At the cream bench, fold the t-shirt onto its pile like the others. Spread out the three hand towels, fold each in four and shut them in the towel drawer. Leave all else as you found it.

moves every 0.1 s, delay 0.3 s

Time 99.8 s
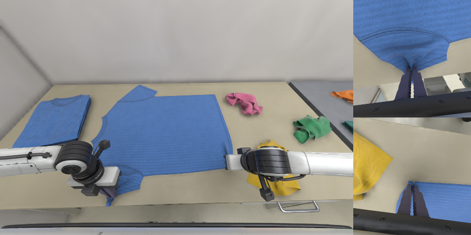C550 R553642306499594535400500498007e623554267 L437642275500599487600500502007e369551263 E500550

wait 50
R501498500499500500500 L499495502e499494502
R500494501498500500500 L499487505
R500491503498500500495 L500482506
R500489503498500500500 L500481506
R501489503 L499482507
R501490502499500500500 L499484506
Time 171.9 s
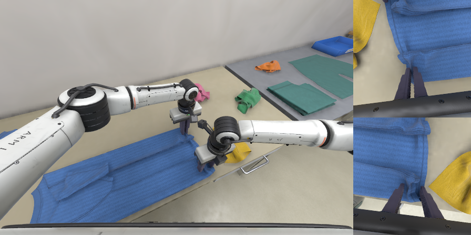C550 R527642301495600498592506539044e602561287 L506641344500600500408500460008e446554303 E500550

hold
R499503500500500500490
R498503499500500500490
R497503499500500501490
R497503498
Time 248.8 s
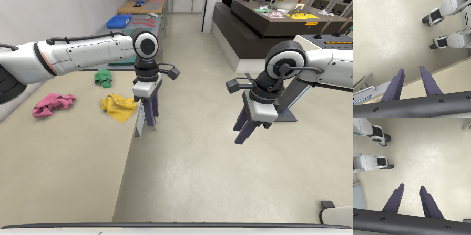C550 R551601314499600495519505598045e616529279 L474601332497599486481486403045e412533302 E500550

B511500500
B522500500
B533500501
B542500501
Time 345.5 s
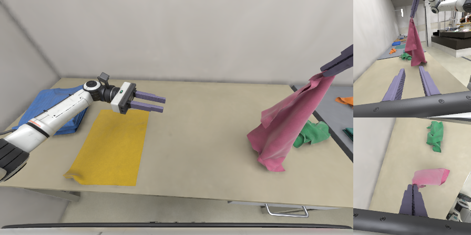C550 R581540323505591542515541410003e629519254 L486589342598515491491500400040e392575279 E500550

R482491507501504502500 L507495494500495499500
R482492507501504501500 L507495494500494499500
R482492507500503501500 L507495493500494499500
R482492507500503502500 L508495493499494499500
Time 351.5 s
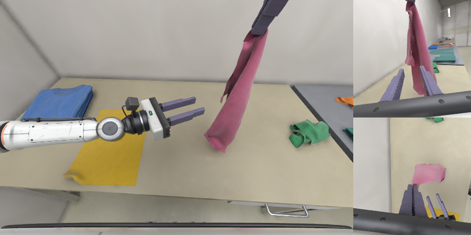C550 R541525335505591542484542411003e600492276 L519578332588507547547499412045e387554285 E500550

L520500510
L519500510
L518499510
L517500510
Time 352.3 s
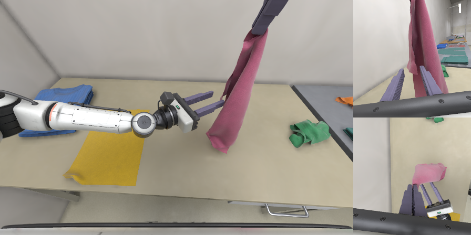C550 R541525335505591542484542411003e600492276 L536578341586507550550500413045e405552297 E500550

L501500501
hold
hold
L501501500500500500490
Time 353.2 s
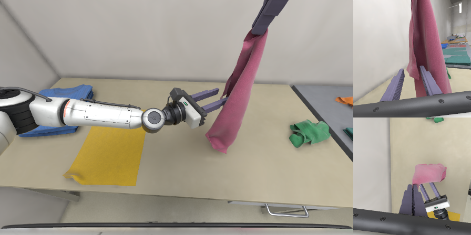C550 R541525335505591542484542411003e600492276 L539578343586507550550500413045e409552299 E500550

L502500502
L502500502
hold
hold
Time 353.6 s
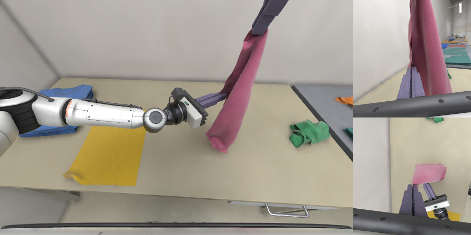C550 R541525335505591542484542411003e600492276 L540578344586507550550500413002e410552299 E500550

hold
hold
hold
hold
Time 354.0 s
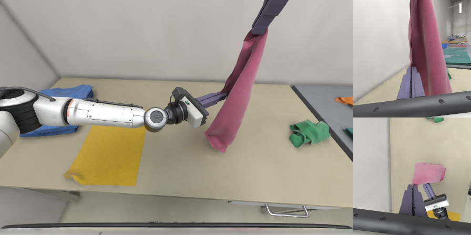C550 R541525335505591542484542411003e600492276 L540578344586507550550500413002e410552299 E500550

R500500500500499500500 L490500499499501505500
R499501500 L480499498498503510500
R498501499501498499500 L476498498497503512500
L476498499496503512500e492443497
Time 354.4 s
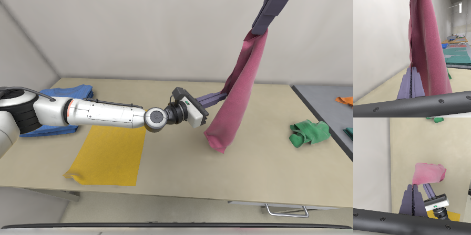C550 R541525335504591542485542411003e600492275 L538578344586510550550501413002e409549299 E500550

R500501500500498500500 L477497499497503513500e495440494
R499501500500498500500 L477495499497503513500e498443490
R498501500 L478495499497503513500e500447487
R498501500501498499500 L478495499497503512500e503451485
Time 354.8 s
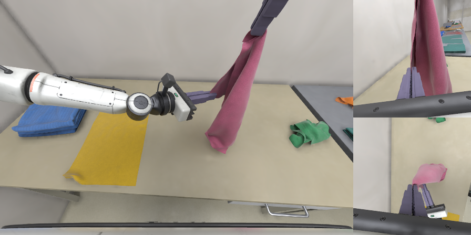C550 R540526335504590543488543411003e601493276 L528577343585528545545505411002e404527298 E500550

R499501500 L479494499497503512500
R499501500501498500500 L479493499497503513500
R499501500 L480493499497503513500
R499501499500498499500 L480493498497503512500
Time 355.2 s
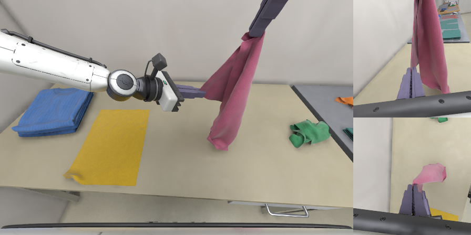C550 R540526335504590544490544411003e601493276 L518575342580545539539509409002e404505291 E500550

R499501500500498499500 L480492498499502512500
R498501500501498499500 L480490499501502513500e505475482
R499501500501498499500 L480489499501502513500e503479483
R499501500501498499500 L479487499501502513500e501482484
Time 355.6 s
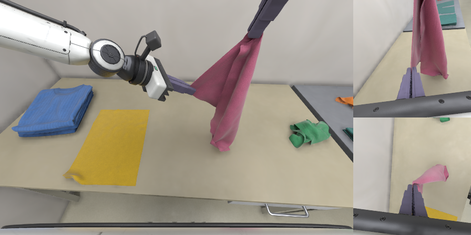C550 R539527335503590544494544411003e601493276 L507570342571562534533514407002e406492283 E500550

R498502500501498499500 L480485499501502513500e500485485
R498502499501498499500 L481484499502502513500e499488486
R499501499500498499500 L482483498502503513500e499490488
R499501500500498499500 L483482498501503512500e499492490
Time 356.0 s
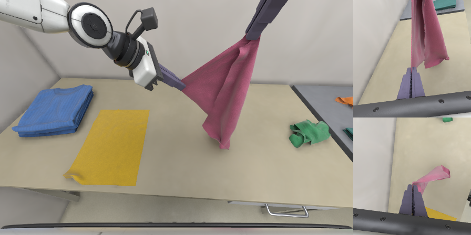C550 R538528335502589546497546411003e601494276 L499565341560573533527520406002e406484276 E500550

R498502500501498498500 L485482498501502512500e500494492
R498502500501498498500 L486483499502502513500e502495494
R499501499501498499500 L487482498503502513500e504494495
R499502499501498499500 L489482498504501512500e504493494
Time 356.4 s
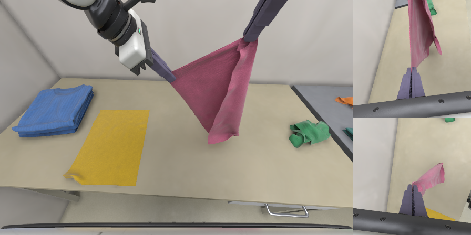C550 R537529335502588547501547412003e601494276 L491556340545583533518528406002e406480271 E500550

R498502500501498498500 L490482498505500512500e505493494
R498502500501497498500 L490481498505500512500e506494495
R498502500501497499500 L490481497505501512500e506495495
R498502500501498499500 L491481497505501512500e506495496
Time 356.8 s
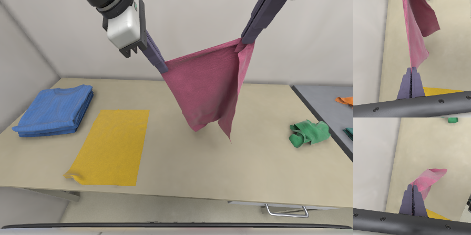C550 R536530335503588548505548412003e601494276 L486548339529588538511537408002e407477269 E500550

R498502499501498498500 L492479497505500512500e507495498
R498503499500497498500 L493479497505500512500e509494498
R498503500500497499500 L494479497505501512500e512492495
R499502500501498499500 L495480498505501511500e511493495
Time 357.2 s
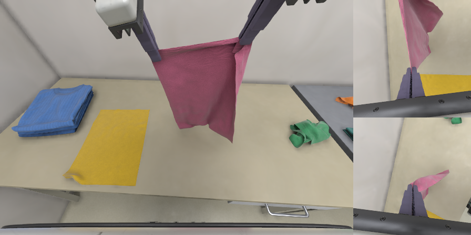C550 R535531334502587549510549413003e601494276 L482539338513588545503545411002e410475267 E500550

L497487498e507497498
R500500500 L499496499501500502500e502499500
R500501500500500499500
R501501500
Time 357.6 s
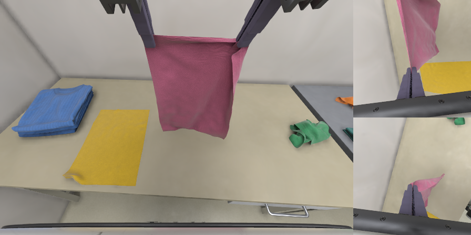C550 R534531334501587550513550414003e601494277 L481532337503587550496550413002e414473266 E500550

hold
hold
hold
hold
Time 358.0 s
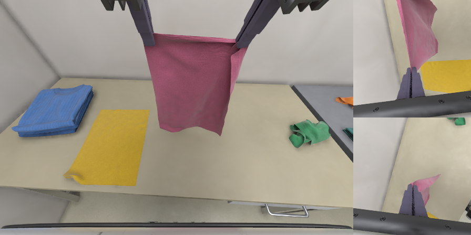C550 R534532334502586550513550414003e601494277 L481532337502587550495550414002e414473266 E500550

hold
hold
hold
hold
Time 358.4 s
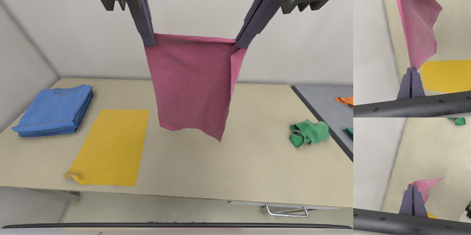C550 R534532334502586550513550414003e601494277 L481532337502587550495550414002e414473266 E500550

hold
hold
hold
hold
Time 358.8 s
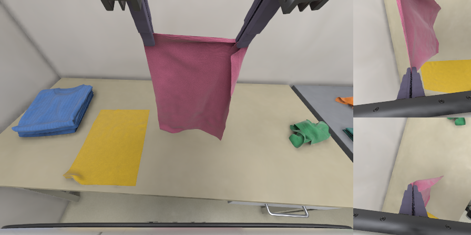C550 R534532334502586550513550414003e601494277 L481532337502587550495550414002e414473266 E500550

hold
hold
hold
hold
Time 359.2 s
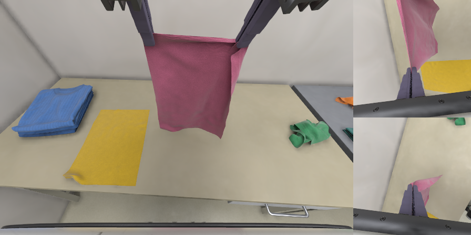C550 R534532334502586550513550414003e601494277 L481532337502587550495550414002e414473266 E500550

hold
hold
hold
hold
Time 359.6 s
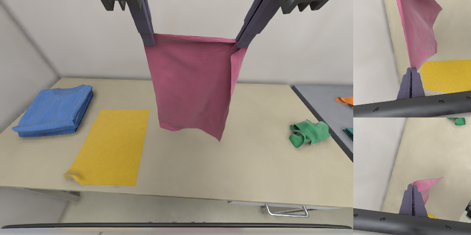C550 R534532334502586550513550414003e601494277 L481532337502587550495550414002e414473266 E500550

hold
hold
hold
hold
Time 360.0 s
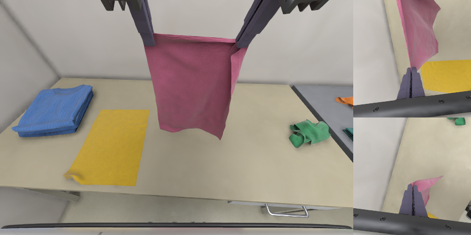C550 R534532334502586550513550414003e601494277 L481532337502587550495550414002e414473266 E500550

hold
hold
hold
hold
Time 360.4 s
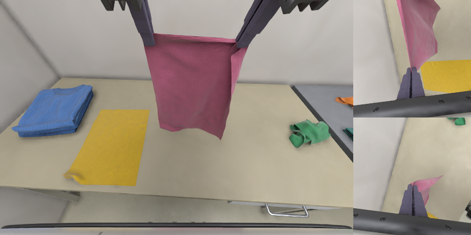C550 R534532334502586550513550414003e601494277 L481532337502587550495550414002e414473266 E500550

hold
hold
R500501508501495496500 L498502508501500500500
R500502516501490492500 L497502516502500500500
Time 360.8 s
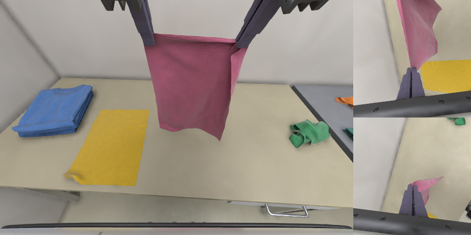C550 R534532334502586550513550414003e601494277 L481532337502587550495550414002e414473266 E500550

R500503519501489490500 L497503520503500499500
R500502519502489490500 L497503519503500499500
R499501517503489491500 L497503518503500500500e502502504
R499501518503488491500 L497502518503500500500e503501504
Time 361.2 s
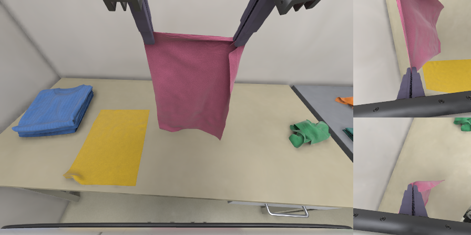C550 R534532340504586552528549417003e599495279 L480532342503585552496552415002e414474268 E500550

R500502519502488490500 L497503519503500500500e502503505
R500503519502489490500 L497503519503499499500
R500502518502489490500 L496503519503499499500
R500501518502489491500 L497502518503500500500
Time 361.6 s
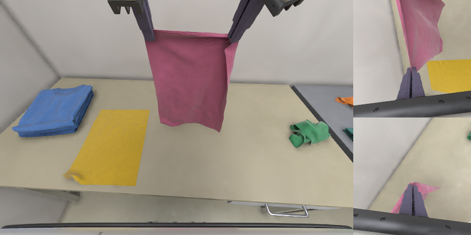C550 R533533348505583555549546426003e596495282 L479533350503583556495556417002e415475270 E500550

R500502518503488491500 L497503518503500500500
R500502519503488490500 L496503519503500500500
R500502518502489490500 L496502519503500500500
R500502518502489490500 L496503519503500499500e502503504
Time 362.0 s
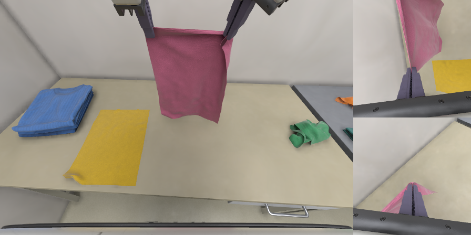C550 R532534356506580560569540440003e594497284 L478534359503580560496560420002e416477273 E500550

R500502519502489490500 L496503519504500499500
R500502519502489491500 L497502518504500500500
R500502519503488491500 L496503519503500500500
R501502519503488490500 L496503519503500500500
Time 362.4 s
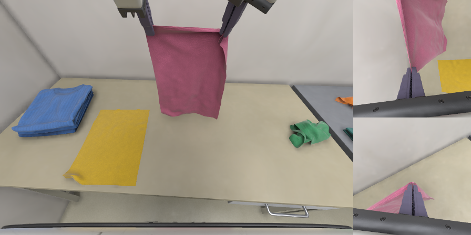C550 R531534363507578563582531452003e592498286 L477535366503578563496563422002e417479276 E500550

R501502518502489490500 L496503519503500500500
R500502518502489491500 L496503519503499499500
R500502519502489491500e497501503 L496502519503499499500
R501502519502489490500e496501503 L496502519503500500500
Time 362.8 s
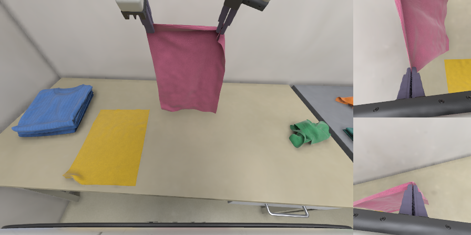C550 R531535372505574567594519472003e590499288 L476536375503575566496567425002e418481279 E500550

R500501518503488490500e496502503 L497503518503500500500
R500501517503489491500 L497504517503500500500
R501501511502494495500 L498501511
hold
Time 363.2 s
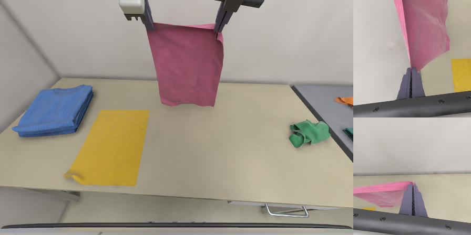C550 R530536380503571570599506490003e589500290 L475537383503572569497569428002e420484282 E500550

R501500500500500499500
hold
hold
hold
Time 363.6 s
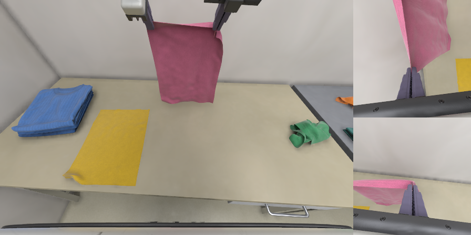C550 R530536382503571571600503493003e588501290 L474537385503571570496570429002e420485283 E500550

hold
hold
hold
R500514495 L499515496
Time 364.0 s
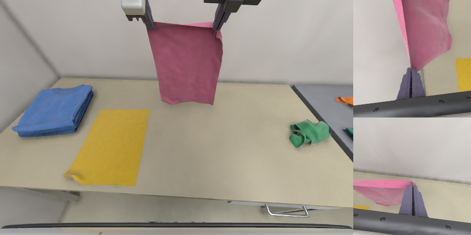C550 R530536382503571571600503493003e588501290 L474537385503571570496570429002e420485283 E500550

R499526489 L500527491e490506503
R498527486499500500500 L500528486
R498521482498500500500 L500522483498500499500
R499516476496500500500 L500516478496500500500
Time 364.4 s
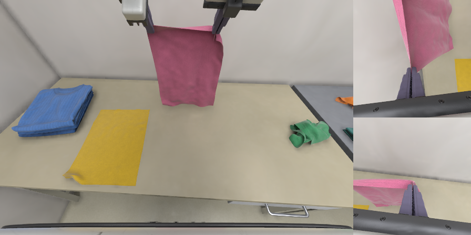C550 R530542380503571571600503493002e590503290 L474543383503571570496570429002e418486284 E500550

R499513472495500501500 L500512473494500500500
R498511471494500501500 L499511471494500500500e493495492
R498511470493500500500 L498512471494500500500e494495492
R498513471493500500500 L498513472493500501500e494497494
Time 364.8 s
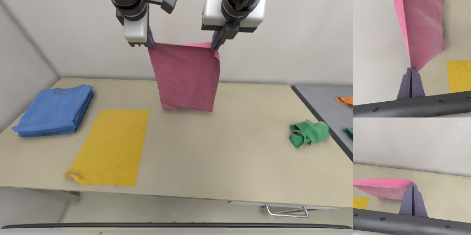C550 R529550370502574567600503493002e594504289 L474551373503574567497567426002e414486282 E500550

R498515473493500500500 L499515474492500501500e495499497
R499516474493501500500 L499517475493500500500e495500498
R499518475493500500500 L499518475493500500500e495501498
R499519475493500500500 L498519476493500501500e496501499
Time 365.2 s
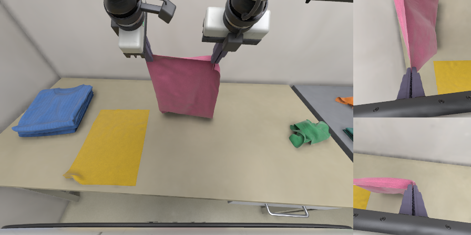C550 R528556357502580560600502493002e596504287 L474556361503581559496559419002e412484280 E500550

R499520476493500500500 L499519477493500501500e496502500
R499520477494500500500 L499520477494500500500e496502500
R499520477495500501500 L499521477495500500500e497502500
R498521477495500501500 L499521478496500500500e498502501
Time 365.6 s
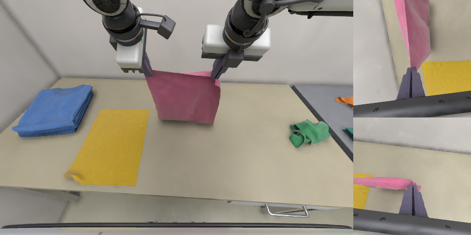C550 R528564346502586551600502493002e598505287 L473564350502586551496551414002e410485279 E500550

R498522478496500500500 L499521479496500500500e498502502
R499523479496500500500 L499522480496500500500e499502502
R499523480496500500500 L499524480496500500500e500503503
R499523480496500500500 L499524479496501500500
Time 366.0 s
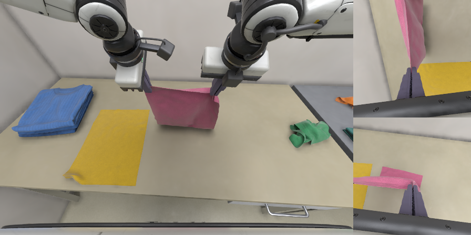C550 R527574336502589545600502492002e599508287 L473574340502589545496546411002e408485279 E500550

R499523480496500500500 L499523480496500501500
R499523480497500500500 L499523480496500501500
R499524479497500500500e499505503 L499523480496500500500e495514510
R499524479496500500500 L499523480497500500500e494516511
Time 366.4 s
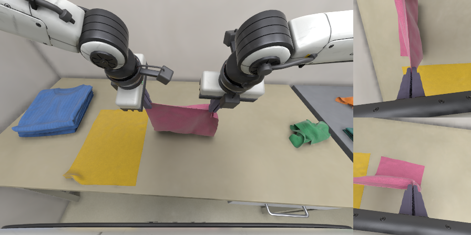C550 R527584326502592540600502492002e600511289 L472584331502592540496540409002e409487281 E500550

R498523480496500500500 L498523481497500500500e500511508
R499523480497500500500 L500523480496500500500e504507507
R499523480497500500500 L500523480496500500500
R499523480496499500500 L499524480497500500500
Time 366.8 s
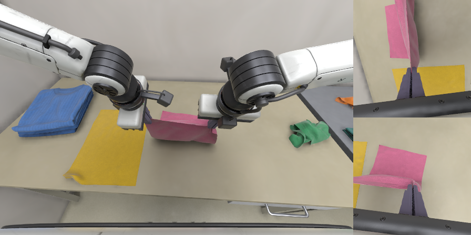C550 R527595317502593536600501492002e599515290 L472595322502593536496536407002e408492285 E500550

R499523480496499501500 L499524481497500500500
R499524480497500501500 L499524481496500500500e499520512
R499524480497500500500 L499524480496500500500e497524513
R498524481497500500500 L498524481497500500500
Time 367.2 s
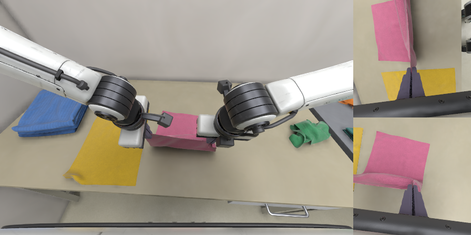C550 R526606307501595530600502493002e598520293 L471607313502595530496530405002e410496289 E500550

R499524481497500500500 L499523481497500500500
R500524480497500500500e492515506 L500523481497500500500
R499524481497500500500e493515506 L499524481497500500500
R498524481497500500500e492517506 L499524480497501500500e500528511
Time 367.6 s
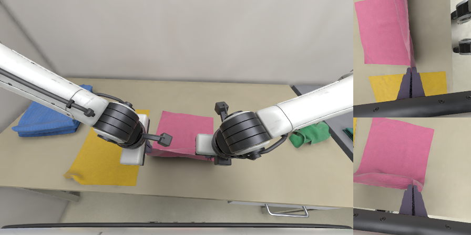C550 R526617298501597526600501492002e595527296 L471617304502597526496526403002e411505294 E500550

R499524481497500500500e492518505 L499524480497500500500e498533510
R499524481497500500500e493519504 L499525481497500500500e501527509
R499524481497500501500e494521503 L499524481497500501500e500530508
R499524481497500501500e493521502 L499524481497500501500e497536506
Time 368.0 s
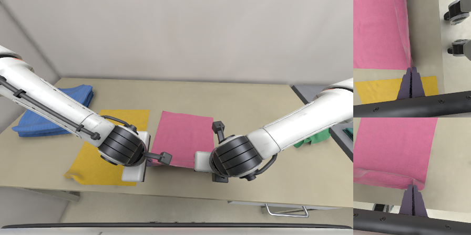C550 R525627291501598522600501492002e591534298 L471627296502598522496522403002e412516299 E500550

R499523483497500500500 L499523483497500500500
R499513490 L499513490
R500504496 L500504496
hold
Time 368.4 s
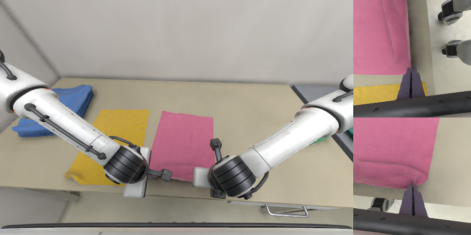C550 R525638282501598517600501492002e588543299 L470638288501598517495517402002e412530301 E500550

hold
R500502496497500500500 L499501497498500500500
R500504492495500501500 L499503494496500500500e493507498
R500506491495500501500 L500503492495500500500e492512497
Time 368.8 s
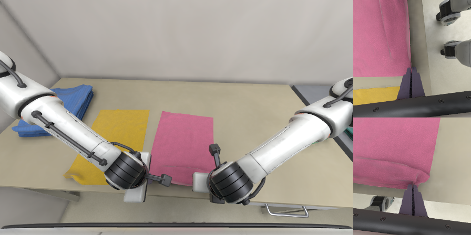C550 R525639281501599517600501492002e588545300 L470639287501599517495517402002e412531302 E500550

R499506490495500500500 L500503492496500500500e493510498
L500502496498500500500e496505499
R500501498499500500500
L500500500
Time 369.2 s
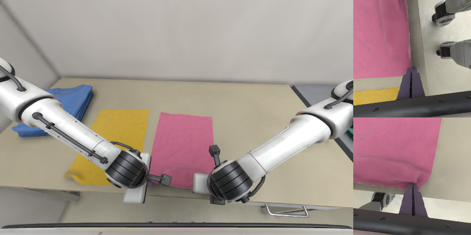C550 R525641278500599510600501492003e589546299 L470640284501599511495511401002e409535301 E500550

hold
R500500500499500500507 L500500500499500500510
R501501500 L500500499499500500507
R502502500499500500517 L500500498498500500515
